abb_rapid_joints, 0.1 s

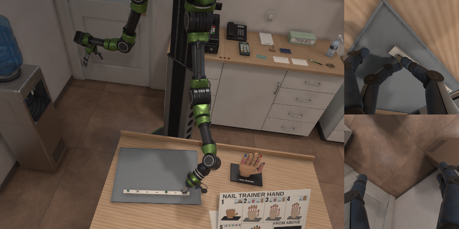R joints 59 12 79 -36 -110 -66, 248 -611 969, 0 0 -100, 100 0 0, 126, tips 0 -75 146, 12 74 147, -12 74 147. L joints 57 27 44 54 -62 98, 468 615 912, 15 -14 -98, 98 -8 16, 24, tips 0 6 144, 12 -66 147, -12 -4 144. Torso joints 840. Base. Camera 1063 1015 2182, -52 -48 -71, -72 69 6
T_ROB_R: MoveAbsJ [58.7,11.8,79.4,-35.9,-110.5,-65.8], vmax, fine, tool0;
T_ROB_R: g_MoveTo 126.1;
T_ROB_R: Set_thumb [0.0,-74.8,145.6];
T_ROB_R: Set_index [11.5,73.6,146.7];
T_ROB_R: Set_middle [-11.5,73.6,146.7];
T_ROB_L: MoveAbsJ [56.8,27.1,44.0,54.1,-61.9,97.9], vmax, fine, tool0;
T_ROB_L: g_MoveTo 24.0;
T_ROB_L: Set_thumb [0.0,6.0,144.3];
T_ROB_L: Set_index [11.5,-65.8,146.5];
T_ROB_L: Set_middle [-11.5,-4.3,144.4];
Set_torso [840.5];
Set_base [0.0,0.0,0.0];

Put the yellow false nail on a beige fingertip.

T_ROB_L: MoveAbsJ [58.7,23.5,55.8,50.3,-68.9,103.8], vmax, fine, tool0;
T_ROB_L: g_MoveTo 9.1;
T_ROB_L: Set_thumb [0.0,3.7,143.4];
T_ROB_L: Set_index [11.5,-66.1,146.5];
T_ROB_L: Set_middle [-11.5,-0.7,142.6];
Set_base [0.0,-0.1,0.0];
